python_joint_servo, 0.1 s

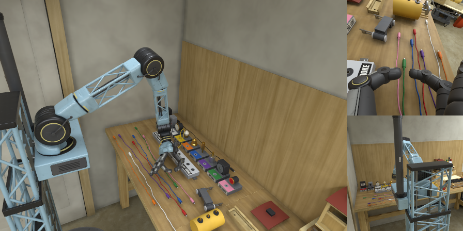R joints 0 58 13 110 -71 64 -113, 608 -106 67, -11 -76 -64, -99 0 16, 15, tips 0 -20 158, 30 125 157, 0 18 160, -30 125 157. Torso joints 664. Base. Camera 112 -981 973, 42 77 -47, 89 -46 5
arm.servo_j([0.005, 1.008, 0.222, 1.923, -1.237, 1.125, -1.969])
arm.gripper.move(0.015)
arm.move_thumb(0.000, -0.020, 0.158)
arm.move_index(0.030, 0.125, 0.157)
arm.move_middle(0.000, 0.018, 0.160)
arm.move_ring(-0.030, 0.125, 0.157)
torso.move(0.664)
base.move(0.000, 0.000, 0.000)

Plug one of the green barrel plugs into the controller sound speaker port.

arm.servo_j([0.003, 1.055, 0.191, 1.929, -1.291, 1.084, -1.925])
arm.move_middle(0.000, 0.019, 0.160)
